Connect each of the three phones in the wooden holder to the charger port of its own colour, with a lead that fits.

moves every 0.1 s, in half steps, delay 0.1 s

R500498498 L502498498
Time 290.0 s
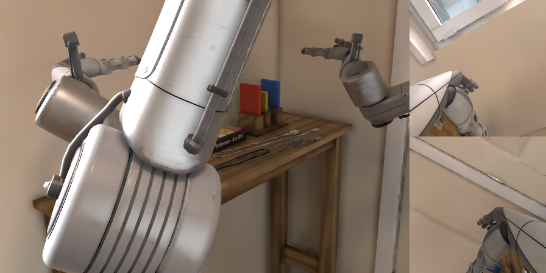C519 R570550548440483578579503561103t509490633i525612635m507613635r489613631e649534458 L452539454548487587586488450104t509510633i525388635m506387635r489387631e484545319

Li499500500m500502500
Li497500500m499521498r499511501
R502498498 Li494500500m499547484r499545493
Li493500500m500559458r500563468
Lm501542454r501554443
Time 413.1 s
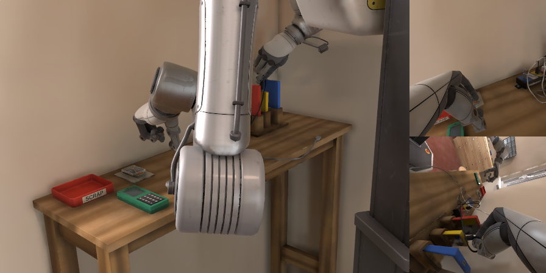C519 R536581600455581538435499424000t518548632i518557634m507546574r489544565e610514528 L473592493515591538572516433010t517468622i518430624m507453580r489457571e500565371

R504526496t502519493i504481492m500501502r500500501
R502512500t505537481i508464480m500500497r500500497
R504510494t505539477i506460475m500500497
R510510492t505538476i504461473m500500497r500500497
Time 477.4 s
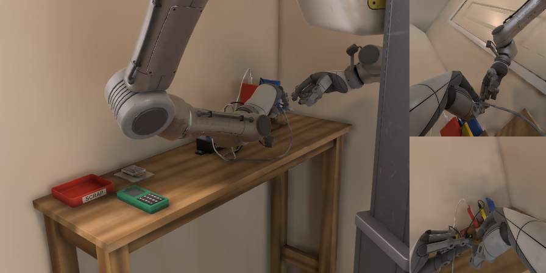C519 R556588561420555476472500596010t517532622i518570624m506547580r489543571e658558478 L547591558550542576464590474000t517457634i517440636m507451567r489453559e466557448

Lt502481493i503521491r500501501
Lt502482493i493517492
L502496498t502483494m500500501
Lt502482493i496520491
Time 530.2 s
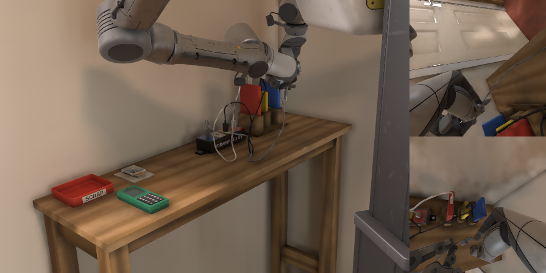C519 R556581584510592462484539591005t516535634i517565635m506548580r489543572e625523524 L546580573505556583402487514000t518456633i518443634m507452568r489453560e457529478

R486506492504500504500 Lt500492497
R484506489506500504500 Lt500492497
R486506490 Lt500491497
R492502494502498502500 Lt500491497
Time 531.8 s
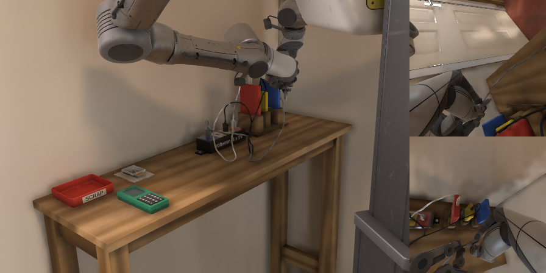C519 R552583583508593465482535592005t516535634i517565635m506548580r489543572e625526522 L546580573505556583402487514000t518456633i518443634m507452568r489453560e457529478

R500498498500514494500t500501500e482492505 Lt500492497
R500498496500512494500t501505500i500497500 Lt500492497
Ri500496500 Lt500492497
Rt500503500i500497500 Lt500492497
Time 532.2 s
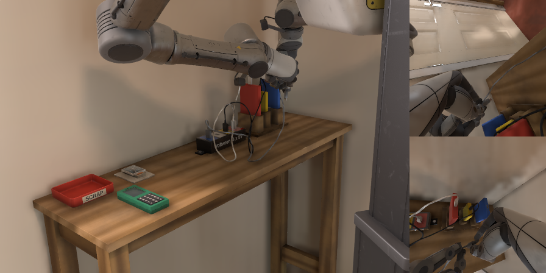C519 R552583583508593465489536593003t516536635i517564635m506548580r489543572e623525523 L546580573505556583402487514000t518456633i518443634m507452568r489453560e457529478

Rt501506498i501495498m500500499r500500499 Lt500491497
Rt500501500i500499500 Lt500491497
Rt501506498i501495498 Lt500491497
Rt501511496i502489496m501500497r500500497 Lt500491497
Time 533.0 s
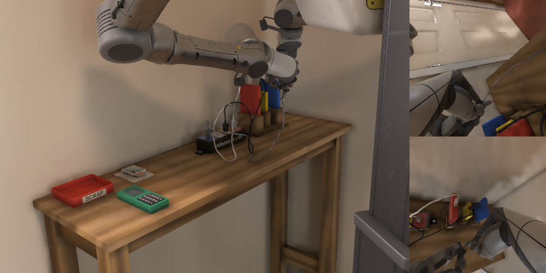C519 R552583583509593465490536593000t517543633i518558634m507548577r489543568e623525523 L546580573505556583402487514000t518456633i518443634m507452568r489453560e457529478

Rt500506498i501494498m500500497r500500497 Lt500492497
Rt500505499i501495499m500500497r500501497 Lt500491497
R500494498t500505498m500500497r500501497 L502494498t500491497
R502486500t500506498i501494498m500500497r500501497 L502486498t500491497
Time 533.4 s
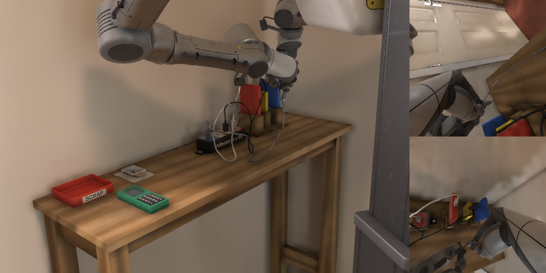C519 R552583583509593465490536593000t517542634i518559635m507548573r489544564e623525523 L546580573505556583402487514000t518456633i518443634m507452568r489453560e457529478

R504478500t500506498m500500497r500501498 L502480500t500491497
R504472500t500505499i500495499r500502499 L504474500t500492497
R502472500t500506499 L504472500t500492497
R502474500t500506498i501495498 L502472500t500492497
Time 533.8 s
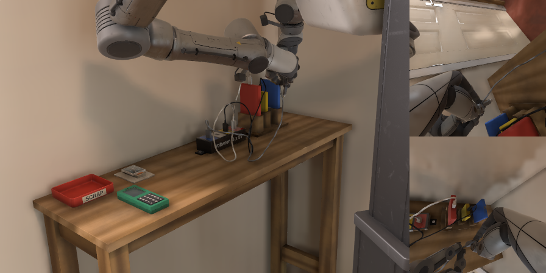C519 R553580583509593465490536593000t517542634i518559635m507548570r489545561e624524524 L547576573505556583402488514000t518456633i518443634m507452568r489453560e456527479

R502478500t501505499i501496499r500500501 L502478500t500491497
R502482498t500504499m500500502r500499502 L502482500t500491497
R502488498m500500503 L502488498t500491497
Rr500499502 Lt500491497
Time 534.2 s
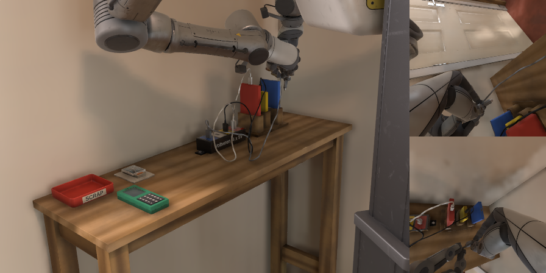C519 R553575584509593465490536593000t517542634i518559636m507548570r489546562e624522525 L547572573505556583402487514000t518456633i518443634m507452568r489453560e455524481

Rm500500502r500499502 L502498498t500491497
Ri500497499 Lt500492497
Rt500503499m500499502r500500502 Lt500492497
Ri500498499m500499502r500500502 Lt500492497
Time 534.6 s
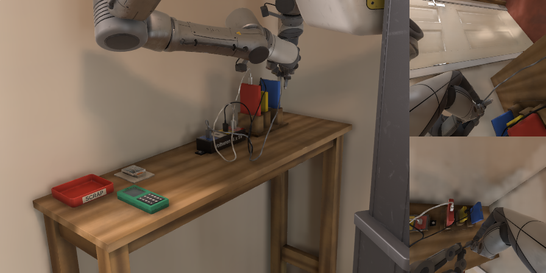C519 R553575584509593465490536593000t517542634i518559636m507548573r489545565e624522525 L547571574505556583402487514000t518456633i518443634m507452568r489453560e455523481

Rt501505499i501495499m500500502 Lt500491497
Rt501510497i502491497m500501500r500500499 Lt500491497
Rt501511496i502489496m500500497r500500497 Lt500491497
Rt501512496m500500497 Lt500491497
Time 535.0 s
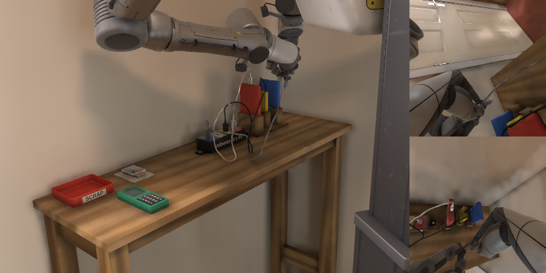C519 R553575584509593465490536593000t517542634i518559636m507547575r489545566e624522525 L547571574505556583402487514000t518456633i518443634m507452568r489453560e455523481

Rt501511496i501489496m500500497r500501497 Lt500491497
Rt501511497m500500497r500501497 Lt500492497
Rt501508498i501492498m500500497 Lt500492497
Rm500501497r500501499 Lt500492497
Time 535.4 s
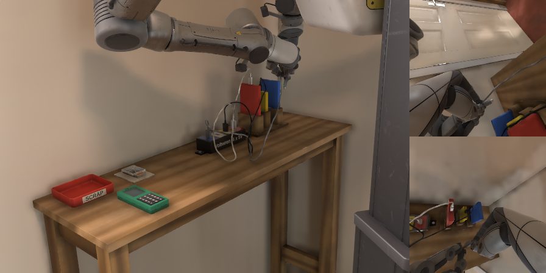C519 R553575584509593465490536593000t517543634i518558635m507548571r489545562e624522525 L547571574505556583402487514000t518456633i518443634m507452568r489453560e455523481

Rt501508497m500501499 Lt500491497
R502498496t501508497 Lt500491497
Rt500504498i501496498m500499503r500499503 Lt500491497
Rt500498500i500503499m500499504r500497507 Lt500491497
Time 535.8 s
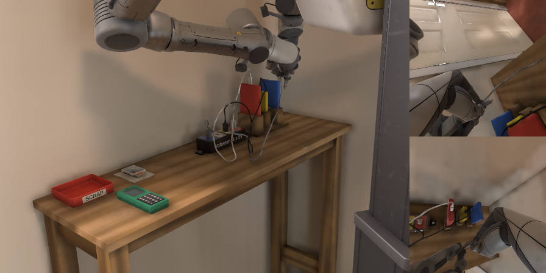C519 R553575584509593465490536593000t517542634i517559636m507549569r489546561e624522525 L547571574505556583402487514000t518456633i518443634m507452568r489453560e455523481

Rt499495500i499506500m500499506r500499507 Lt500491497
Rt499494500i499506500r500499506 Lt500492497
Rr500499504 Lt500492497
Rt500498500m500500502r500499503 Lt500492497
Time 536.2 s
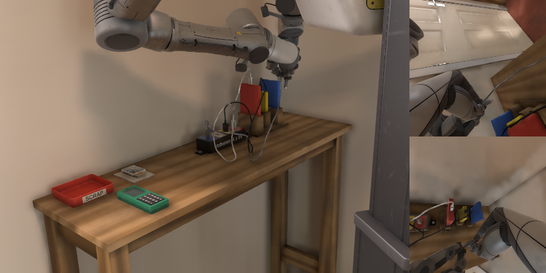C519 R553575584509593465490536593001t516538634i517563636m507547575r489544569e624522525 L547571574505556583402487514000t518456633i518443634m507452568r489453560e455523481

Rm500500502 Lt500491497
Rm500500502 Lt500491497
R498498498m499500502 Lt500491497
R496498496m499500502 Lt500491497
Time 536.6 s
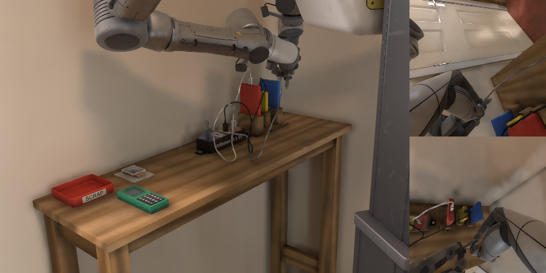C519 R553575584509593465490536593004t516536634i517565636m507547577r489543571e624522525 L547571574505556583402487514000t518456633i518443634m507452568r489453560e455523481

Ri500499500m500500502 Lt500491497
Rm500500502 Lt500492497
Lt500492497
Lt500492497
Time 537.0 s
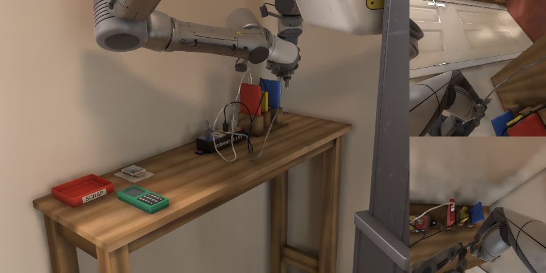C519 R553575583509593465490536593004t516536634i517565636m507547579r489543571e624522525 L547571574505556583402487514000t518456633i518443634m507452568r489453560e455523481

Rt500502500i500497500 Lt500491497
R500498500t501504500i501496500 Lt500491497
Rt500501500i500499500 Lt500491497
Rt501506498i501494498m500500499r500500499 Lt500491497
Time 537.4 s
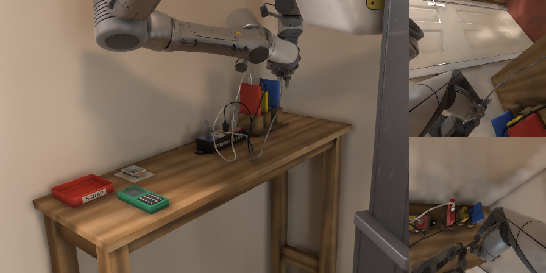C519 R553575584509593465490536593001t516538634i517562636m507547580r489543571e624522525 L547571574505556583402487514000t518456633i518443634m507452568r489453560e455523481

Rt500501500i500498500m500500501r499500500 Lt500491497
Rt500503500i500496500 Lt500492497
Rt500499500i500500499 Lt500492497
Rt501508498i502492497m500500498r501500498 Lt500492497
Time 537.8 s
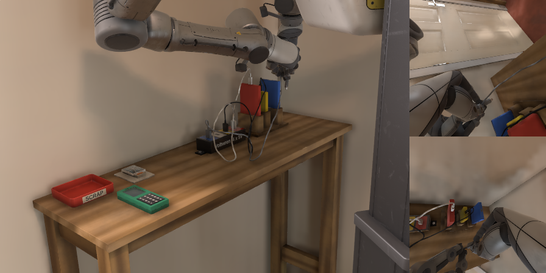C519 R553575584509593465490536593000t517540634i518560635m507547580r489543571e624522525 L547571574505556583402487514000t518456633i518443634m507452568r489453560e455523481

Rt501513496i502487495m500500496r501500497 Lt500492497
Rt501509498i501491498 Lt500491497
Rt501508498m500500497r500500497 Lt500491497
Rt500506498i501494498m500500497r500500497 Lt500491497
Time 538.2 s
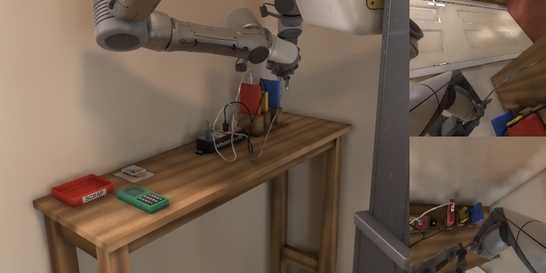C519 R553575584509593465490536593000t517542634i518557635m507547577r489543569e624522525 L547571574505556583402487514000t518456633i518443634m507452568r489453560e455523481

Rt500507498m500500497r500500497 Lt500491497
Rm500500497r500500497 Lt500491497
Rt501507498m500500497r500501497 Lt500491497
Lt500492497
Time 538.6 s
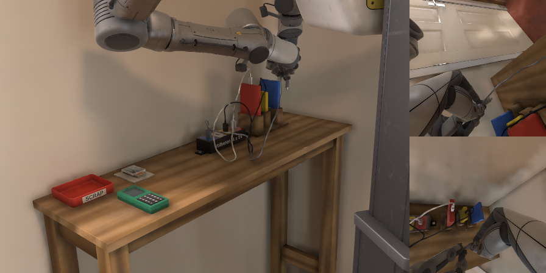C519 R553575584509593465490536593000t517541634i518557635m507547574r489543565e624522525 L547571574505556583402487514000t518456633i518443634m507452568r489453560e455523481

Rt500507498m500500497r500501498 Lt500492497
Rt500507498r500501498 Lt500492497
R502496498t501506498i501495498m500500499r500501500 Lt500491497
Rt500501499i500501499m500499503r500499504 Lt500491497
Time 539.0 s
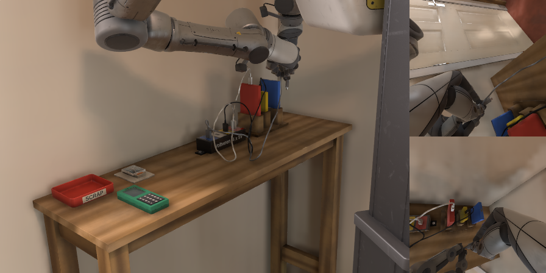C519 R553575584509593465490536593000t517541634i518557635m507547571r489545562e624522525 L547571574505556583402487514000t518456633i518443634m507452568r489453560e455523481

Rt499496500i499506500m500499508r500499506 Lt500491497
Rt499495501i499507501m500500507r500499506 Lt500491497
Rt499495501i499507501m500500505r500499506 Lt500491497
Rt500498500i500503500m500500502 Lt500492497
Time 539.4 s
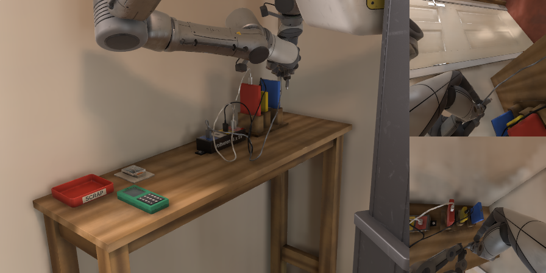C519 R553574584509593465490536593000t517538634i517562635m507546577r489544567e624522525 L547571574505556583402487514000t518456633i518443634m507452568r489453560e455523481

R502496498i500501500m500500502 Lt500492497
R504494498 Lt500492497
Lt500491497
R502496498 Lt500491497
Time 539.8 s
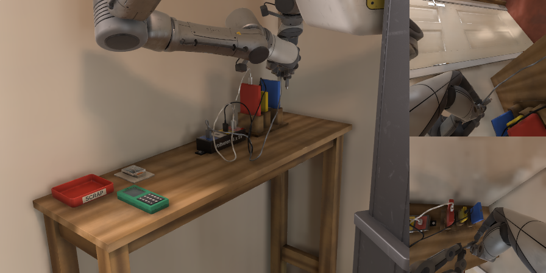C519 R553574584509593465490536593003t516537634i517565635m507547580r489543571e624521525 L547571574505556583402488514000t518456633i518443634m507452568r489453560e455523481

Lt500491497
Lt500491497
Lt500491497
Lt500492497
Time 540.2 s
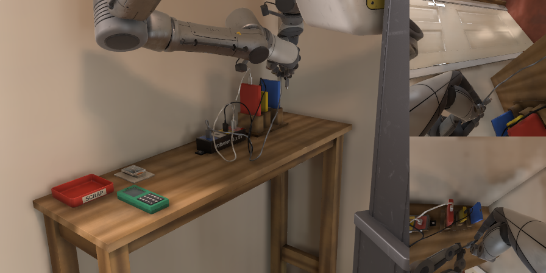C519 R553574584509593465490536593003t516537634i517565636m507547580r489543571e624521525 L547571574505556583402487514000t518456633i518443634m507452568r489453560e455523481

Lt500492497
R502500498 Lt500492497
R502502496i500499500 Lt500491497
Rt500503500i500496500 Lt500491497
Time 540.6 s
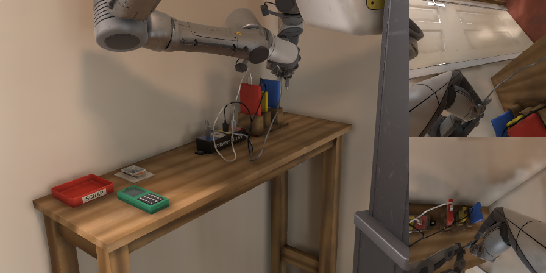C519 R553574584509593465490536593003t516537634i517565636m507547580r489543571e624521525 L547571574505556583402487514000t518456633i518443634m507452568r489453560e455523481

Ri500497499 Lt500491497
Rt500499500i500499500 Lt500491497
Rt500501500i500498500 Lt500491497
Rt500503499i500497499 Lt500492497
Rt500499500i500499500 Lt500492497
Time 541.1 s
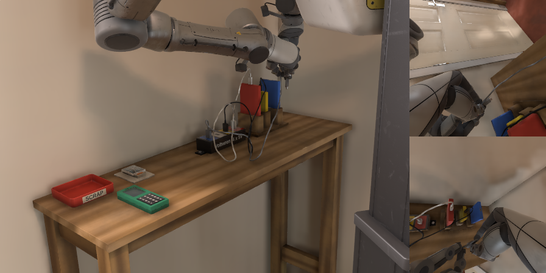C519 R553574584509593465490536593000t516538634i517562636m507547580r489543571e624522525 L547571574505556583402487514000t518456633i518443634m507452568r489453560e455523481

Rt500502500i500499500 Lt500492497
Rt500504499i500496499m500500499r500500499 Lt500491497
Rt501511497i502489496m500500497r500500497 Lt500491497
Rt502516495i503484494m500500496 Lt500491497
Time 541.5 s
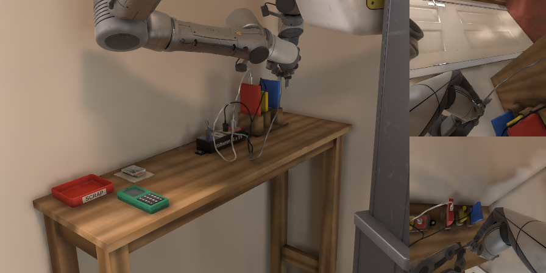C519 R553574584509593465490536593000t517541634i518559635m507547580r489543571e624522525 L547571574505556583402487514000t518456633i518443634m507452568r489453560e455523481

Rt501515494r500500497 Lt500491497
Rt501514495m500500497r500500497 Lt500491497
Rt501514495m500500497r500500497 Lt500492497
Rt501514495m500500497r500500497 Lt500492497
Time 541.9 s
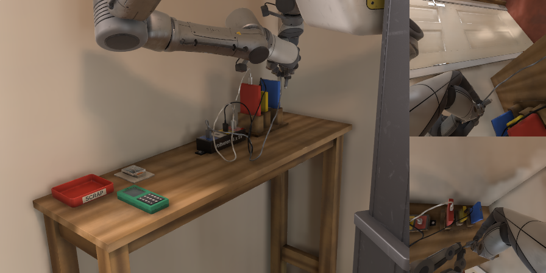C519 R553574584509593465490536593000t517542633i518558635m507547575r489543567e624522525 L547571574505556583402487514000t518456633i518443634m507452568r489453560e455523481

Rt501515495m500500497r500501497 Lt500492497
Rt501515495m500500497r500501497 Lt500491497
Rt501515495m500500497r500501497 Lt500491497
Rt501515495i502485494m500500497 Lt500491497
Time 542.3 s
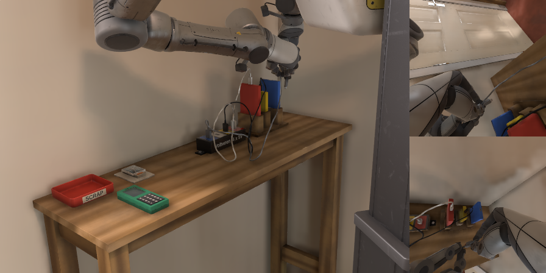C519 R553574584509593465490536593000t517543634i518558635m507547572r489544563e624522525 L547571574505556583402487514000t518456633i518443634m507452568r489453560e455523481

Rt501515495m500501497r500501498 Lt500491497
Rt501515495 Lt500491497
Rt501515494i503484494m500501498r500502499 Lt500492497
Rt501515494 Lt500492497
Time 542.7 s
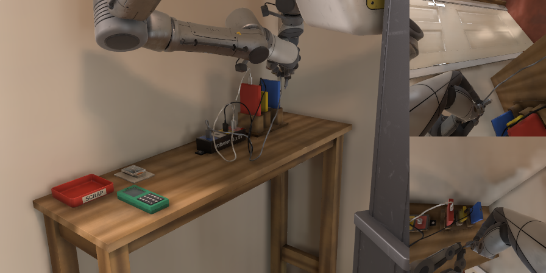C519 R553574584509593465490536593000t517543634i518558635m507548568r489545561e624522525 L547571574505556583402487514000t518456633i518443634m507452568r489453560e455523481

Rt502516494 Lt500492497
Rt501516494 Lt500494498i501505498m500500501r500501501
Rt501516494 Lt499501500i499499500m500502504r500502505
Rt501516494i502484493 Lt499507501i499493501m500501509r500504508
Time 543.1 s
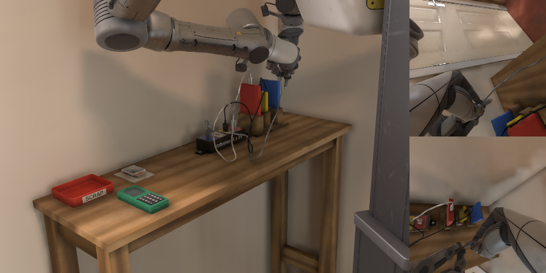C519 R553574584509593465490536593000t517542634i519558635m507549567r489546560e624522525 L547571574505556583402487514000t517456633i518443634m507452569r489454561e455523481

Rt501516494 Lt499508501i499492501m500501510r500501507
Rt501516494 Lt499508501i499492501r500501506
Rt502516494 Lt499503500i499496500r500500504
Rt502516494 Lm500500502
